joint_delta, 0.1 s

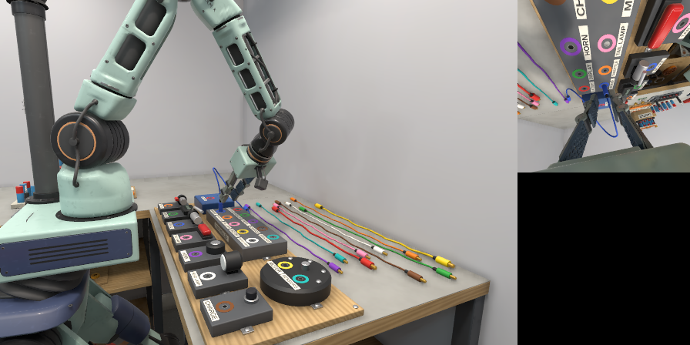R joints 25 25 18 126 40 57 -142, 358 126 93, -18 68 -71, -97 -23 2, 26. Torso joints 302. Base. Camera 86 -690 309, 40 90 -17, 92 -40 1

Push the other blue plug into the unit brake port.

R483477473463497548664500 B500500500
